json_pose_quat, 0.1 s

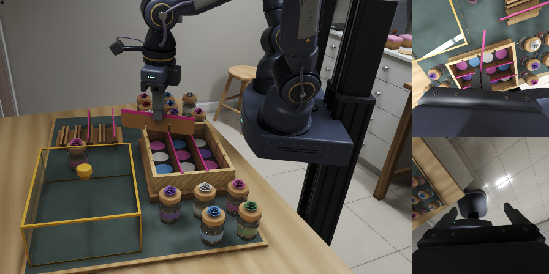R 414 -164 1124, 0 0 -100, 0 -100 0, 110. L 393 412 1019, 0 0 -100, -8 -100 0, 2. Base. Camera 266 1158 1384, 2 -87 -48, -100 -6 7
{"right": {"position": [0.414, -0.164, 1.124], "rotation": [0.000, 1.000, 0.000, -0.001], "gripper": 0.110}, "left": {"position": [0.393, 0.412, 1.019], "rotation": [0.000, 0.999, -0.041, 0.000], "gripper": 0.002}, "base": [0.000, 0.000, 0.000]}

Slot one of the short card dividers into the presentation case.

{"right": {"position": [0.414, -0.165, 1.124]}, "left": {"position": [0.359, 0.427, 1.022], "rotation": [0.000, 0.999, 0.042, 0.000], "gripper": 0.000}}
